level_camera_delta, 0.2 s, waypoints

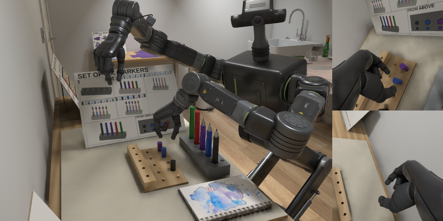R -163 222 877, 0 100 0, -46 0 -89, 17, tips 15 25 124, 15 69 126, 6 44 74, -10 40 66, -21 39 60. L -4 434 917, 1 100 0, 95 0 -30, 17, tips 15 -24 124, 15 -70 125, 6 -44 74, -10 -40 66, -21 -39 59. Base. Camera 536, -1 35 94, 100 2 0

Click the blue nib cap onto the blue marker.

R500500500501500501501t500499500i500500500m500500500r500500500l500500500 L490525498500500503499t500501500i501499500m499500499r500500500l500500500 B500500500
